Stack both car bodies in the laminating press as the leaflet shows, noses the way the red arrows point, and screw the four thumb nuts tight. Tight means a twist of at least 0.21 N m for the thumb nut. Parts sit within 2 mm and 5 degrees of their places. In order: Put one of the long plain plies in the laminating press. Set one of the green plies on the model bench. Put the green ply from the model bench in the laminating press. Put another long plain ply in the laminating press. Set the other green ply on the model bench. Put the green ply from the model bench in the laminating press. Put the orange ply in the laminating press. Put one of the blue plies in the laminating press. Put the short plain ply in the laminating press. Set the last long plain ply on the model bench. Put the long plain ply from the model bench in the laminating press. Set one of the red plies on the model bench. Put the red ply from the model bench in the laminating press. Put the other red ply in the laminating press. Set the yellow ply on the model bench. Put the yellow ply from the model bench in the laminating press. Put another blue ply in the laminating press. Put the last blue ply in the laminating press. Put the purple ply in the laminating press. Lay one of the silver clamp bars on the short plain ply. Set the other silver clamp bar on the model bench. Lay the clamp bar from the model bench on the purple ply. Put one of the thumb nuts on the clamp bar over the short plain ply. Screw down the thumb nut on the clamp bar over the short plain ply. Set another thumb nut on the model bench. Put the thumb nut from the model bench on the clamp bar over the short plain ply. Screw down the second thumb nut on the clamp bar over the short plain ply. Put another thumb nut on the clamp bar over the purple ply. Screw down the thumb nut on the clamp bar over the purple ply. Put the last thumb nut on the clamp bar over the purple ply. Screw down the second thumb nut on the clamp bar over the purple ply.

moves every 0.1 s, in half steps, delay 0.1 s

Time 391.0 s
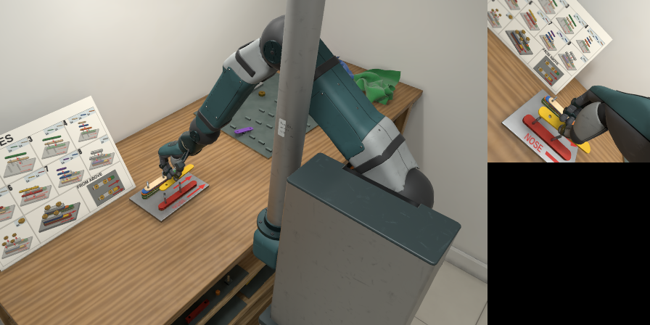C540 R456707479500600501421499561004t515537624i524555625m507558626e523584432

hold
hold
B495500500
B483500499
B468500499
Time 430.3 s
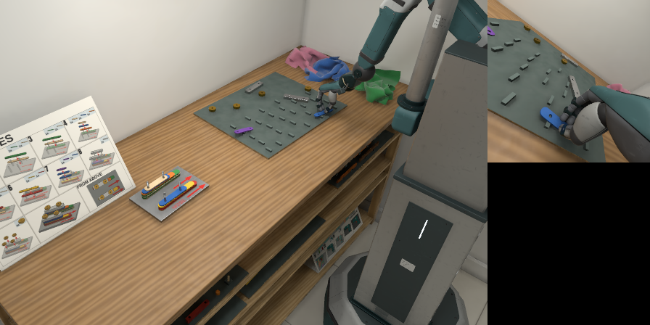C540 R584725600493600495439500579005t515537623i523556624m506559624e629590560

Rt502513495i499495498
Rt502514495m500493497
hold
hold
R500496500
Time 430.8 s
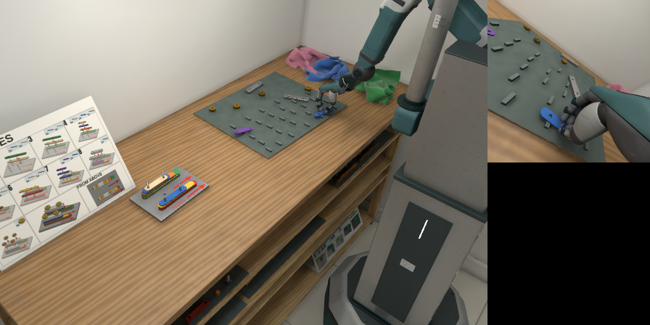C540 R584725600494600495439500579005t515537623i523556624m507559624e629590560

R500484498
R500466500
R498450502
R489442514504496499500
R476440530507490497500
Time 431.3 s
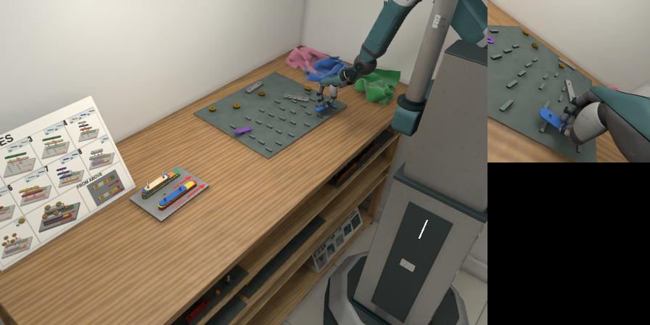C540 R583716601494600496438499579005t515538623i523556624m507560624e632584556

R465452546511486494500
R459466553511484494500
R465478548511486494500
R473484536509490496500
R486490520506494499500
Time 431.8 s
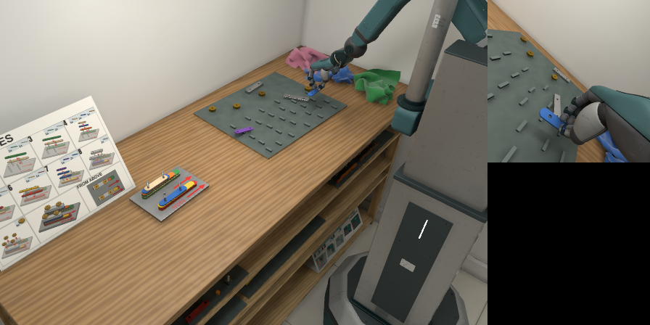C540 R575707613499600505429496570005t515538623i523556624m507560624e633583556

hold
hold
hold
B499500500
B494500500
B488500500
